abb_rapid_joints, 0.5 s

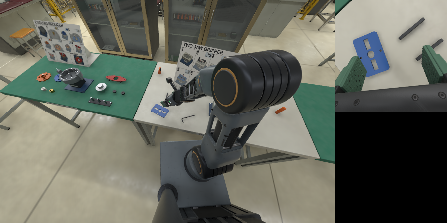R joints -10 9 140 -80 -20 -128, 431 132 100, 46 42 -78, 69 -73 2, 94. Torso joints 449. Base. Camera 7 163 661, 51 -3 -86, -5 -100 0
MoveAbsJ [-10.4,9.0,140.1,-80.1,-19.6,-127.9], vmax, fine, tool0;
g_MoveTo 94.0;
Set_torso [449.2];
Set_base [0.0,0.0,0.0];

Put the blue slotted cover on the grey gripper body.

MoveAbsJ [-20.6,15.3,137.0,-77.2,-20.3,-132.0], vmax, fine, tool0;
